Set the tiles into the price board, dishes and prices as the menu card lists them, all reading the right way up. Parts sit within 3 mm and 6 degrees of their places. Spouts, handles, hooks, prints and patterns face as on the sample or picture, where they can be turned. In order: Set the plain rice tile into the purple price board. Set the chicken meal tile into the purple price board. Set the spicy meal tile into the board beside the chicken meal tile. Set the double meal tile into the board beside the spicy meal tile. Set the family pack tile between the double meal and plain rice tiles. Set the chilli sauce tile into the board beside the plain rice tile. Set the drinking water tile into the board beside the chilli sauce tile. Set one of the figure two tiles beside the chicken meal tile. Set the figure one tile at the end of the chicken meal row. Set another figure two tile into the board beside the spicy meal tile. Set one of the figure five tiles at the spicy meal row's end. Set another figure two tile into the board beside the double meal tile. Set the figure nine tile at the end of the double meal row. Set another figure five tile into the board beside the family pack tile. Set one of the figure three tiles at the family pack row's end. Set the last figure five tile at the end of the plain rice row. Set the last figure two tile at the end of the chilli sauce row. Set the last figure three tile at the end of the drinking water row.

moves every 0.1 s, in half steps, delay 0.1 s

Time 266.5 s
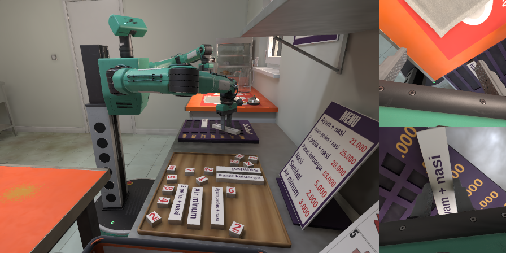C518 R549593512500600500418500442033e498522435 L528550620499600500558501418110e478514696

R556500606501554499500
R558500605501554499500
R557502603501554499500e552508610
R554506598500552497500e542504609
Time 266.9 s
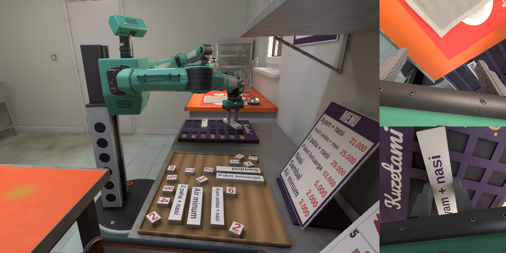C518 R561593535499600500402499479033e511524458 L528550620499600500558501418110e478513696

R550508591500548497500
R539512570501538499500
R527510549501526499500
R515506524500514497500
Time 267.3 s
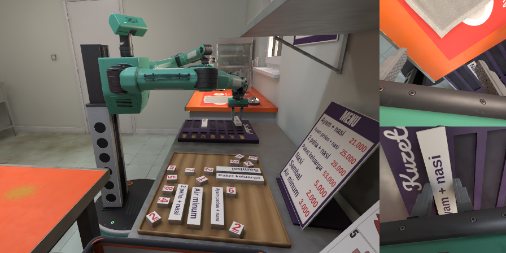C518 R570596551499600500400499508033e516527476 L528550620499600500558500418110e478513696

R505502506
R501500499
hold
hold
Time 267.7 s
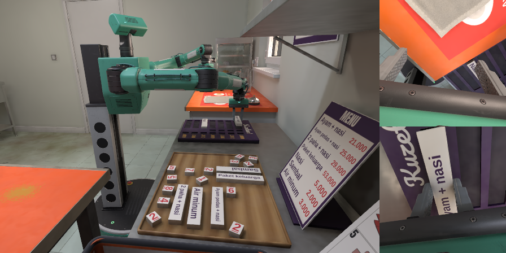C518 R571597553500600500401500510033e517527478 L528550620499600500558500418110e478513696

R497498497
hold
hold
R497498497
R497498494
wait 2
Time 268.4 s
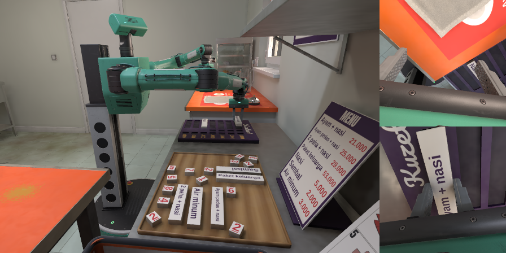C518 R571597552500600500401500510033e516527477 L528550620499600500558500418110e478513696

hold
R497506500
R497516500501500501500
R499520499
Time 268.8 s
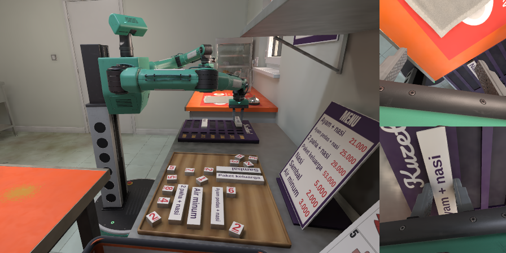C518 R571598552500600500400500510033e516528478 L527550620499600500558500418110e478513696

R499516499
R497512497
R497508497
hold
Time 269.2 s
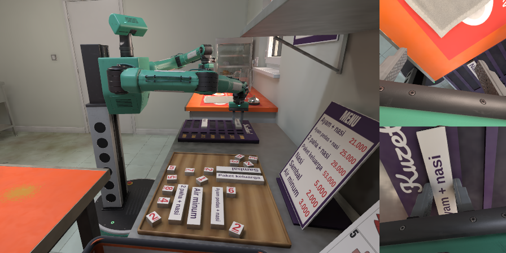C518 R571602552500600501401500510033e516530478 L528550620499600500558500418110e478513696

R499500499
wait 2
R499500499500500500510
R499500499500500500507
hold
